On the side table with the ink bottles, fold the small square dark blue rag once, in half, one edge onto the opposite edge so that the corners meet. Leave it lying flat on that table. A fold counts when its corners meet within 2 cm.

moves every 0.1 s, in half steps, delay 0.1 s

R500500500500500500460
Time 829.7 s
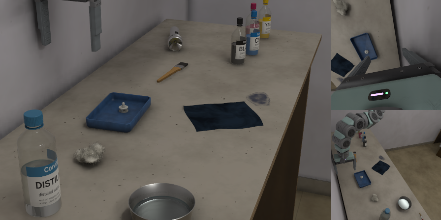C525 R448597536500600500406500535110e502517541

R514500497500496500460
R537500492500492500460
R566500484500486500500
R588502479502480499460
R601504478502478499460
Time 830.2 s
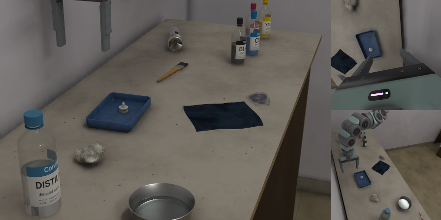C525 R458596534500600499404500528089e510518538

R603504477502478499460e597498470
R603504477501478497460
R602504475501476497500
R604508478502476499500
R604510474500476500500
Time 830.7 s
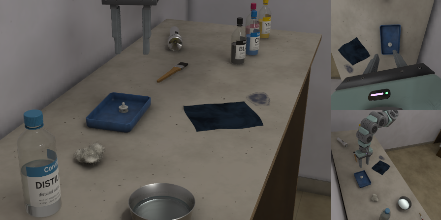C525 R482597528501600500400501509048e536518532

R603514477502478499500e593510511
R601522478501478497500e587510516
R586526479500480500500e573514519
R571532484500482500500e556524525
R549532491500486500500
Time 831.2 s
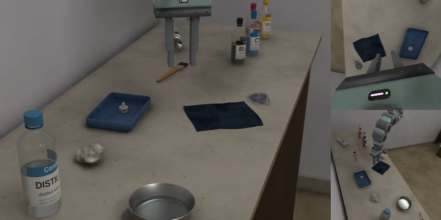C525 R508601521501600500401501489035e560519534

R528528493499490498500
R512518494
R504508498500498500500
hold
R502500499
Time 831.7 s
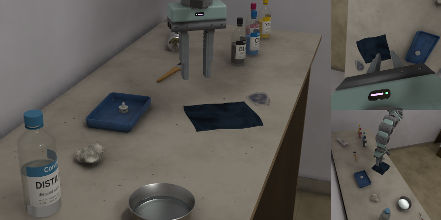C525 R515608520501600501402501481035e565523537

hold
hold
hold
R499526503
R498552505
R499570507
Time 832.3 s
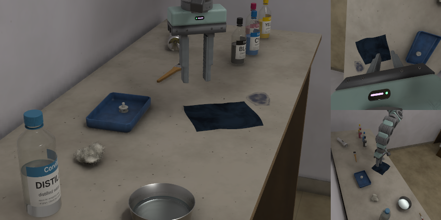C525 R515611520501600501402502481035e565524538

R500576504
R504568503
R501552502498498501500
R500538500
R501528502e496510502
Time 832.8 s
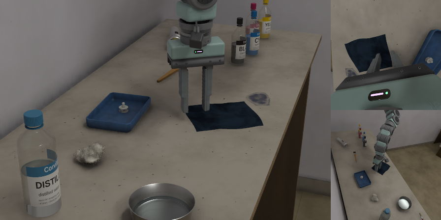C525 R515627520502600501402502480035e561533541

R500520500
R502514499
R501508502
hold
hold
R503506501500500500495
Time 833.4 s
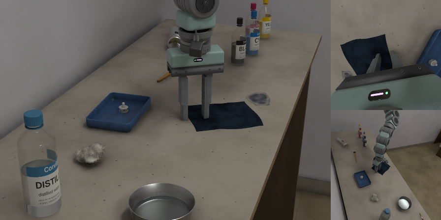C525 R515632521502600500402502480035e560535541

R505506502500500500490
R508506503
R511506503500500500486
R505506502
R505506502499500503491
R508506503
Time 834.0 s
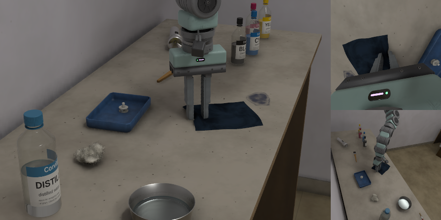C525 R517632521502600500402502480016e561535541

R508506503500500500497
R508506503
R508506503
R508506503500500500495
hold
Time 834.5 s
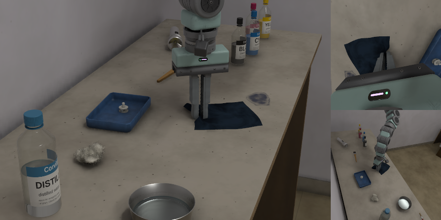C525 R518632521502600500402502480005e563535542

hold
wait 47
R504498503
R509486504
R513470503
R517462503
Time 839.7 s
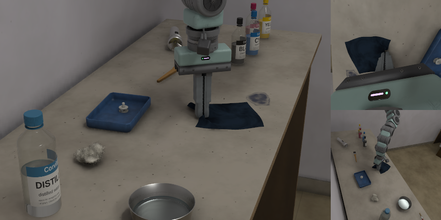C525 R519631522502600500402502480002e564534542

R524462503500500504500
R534468505498500510500e557466507
R538476508497500515500e572470522
R539488509496500522500e581484544
R527494509498500521500e565496548
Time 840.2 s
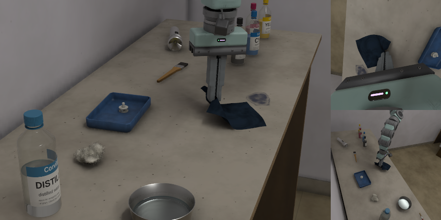C525 R525622522497600499402497481002e577527544

R512498505e533502535
R502500499e509506518
hold
hold
hold
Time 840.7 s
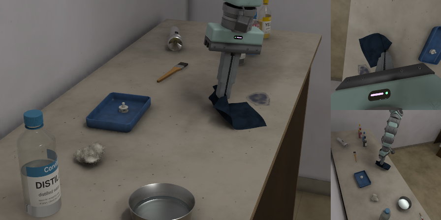C525 R530621524486599497403486481002e585527551

hold
hold
R515502503497500515500e536500531
R530504505493500530500e567500560
R542510508494498537500e574504574
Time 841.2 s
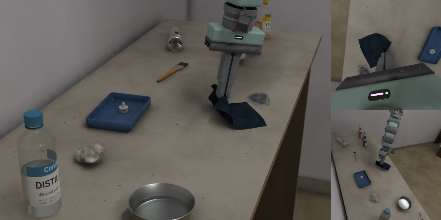C525 R530621524483598497403482481002e587527553

R537512501492498538500e563510571
R535516502491498536500e554514562
R534522501490498534500e543522552
R521522498490498530500e526528543
R515520499491498522500
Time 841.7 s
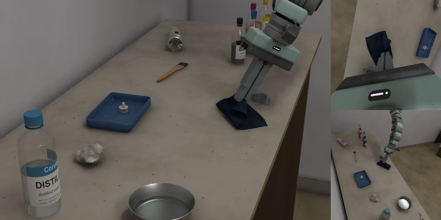C525 R540624525455589492413455482002e603530569

R507514501495500512500
R501508502
R500506500500500500500
R501504502
hold
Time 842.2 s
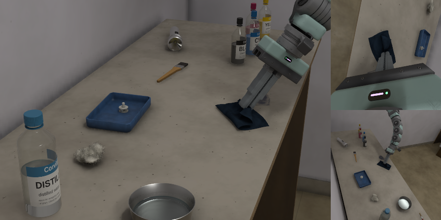C525 R542628525443581488420442483002e604535574

hold
R501500502500500500512
hold
R500500500
hold
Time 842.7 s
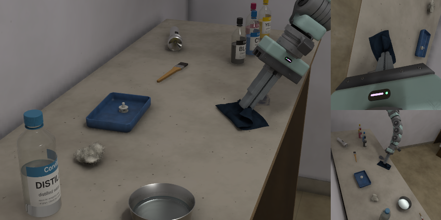C525 R542628525443582488420442483002e604535574

hold
hold
hold
hold
hold
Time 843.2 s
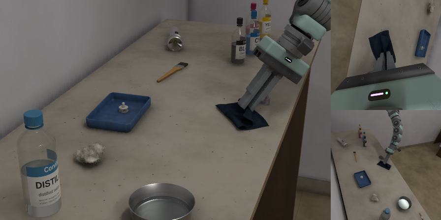C525 R542628525443582488420442483013e604535574

hold
R500498500500500500510
R497494499
R497490499
R504484500
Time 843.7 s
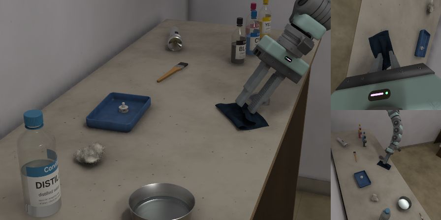C525 R542628525443582488420442483024e604535574

R515476503501500497516
R523468506502500490500
R525458505504500482537e512448492
R521450505507502474500e498442487
R513444504507502470500e482454491
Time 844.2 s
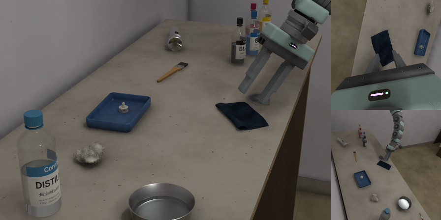C525 R546622526448585489417447482045e607526574

R509442500508500467500e469470496
R508442498508500467500e462488492
R506448495507500470500e460502484
R503460492506500477500e465510484
R501478493
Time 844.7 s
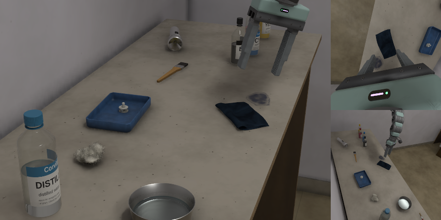C525 R549606527477597495405476480070e600519572

R501494497503500496500
hold
hold
hold
hold
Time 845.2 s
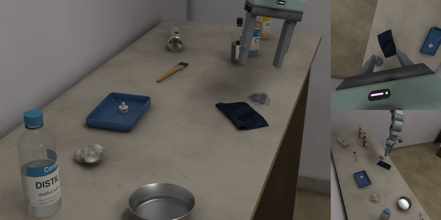C525 R549603526482598496404481480070e597520571

hold
hold
hold
hold
hold
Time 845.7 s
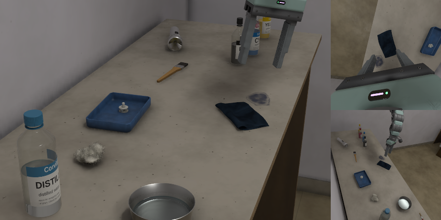C525 R549603526482598496404481480070e597520571

hold
hold
hold
hold
hold
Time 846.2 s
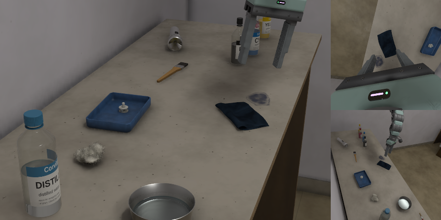C525 R549603526482598496404481480070e597520570

done
